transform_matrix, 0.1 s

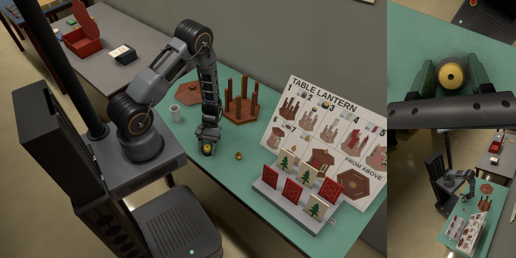R 307 -16 803, -43 -40 -81, -68 73 0, 48. Base. Camera -14 -669 1754, 26 62 -74, 86 -49 -11
matrix: -0.587 -0.684 -0.434 0.307 -0.552 0.730 -0.403 -0.016 0.592 0.003 -0.806 0.803; gripper: 0.048
base: 0.000 0.000 0.000

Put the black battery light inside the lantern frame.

matrix: -0.586 -0.690 -0.424 0.308 -0.555 0.724 -0.411 -0.016 0.591 -0.006 -0.807 0.814; gripper: 0.045
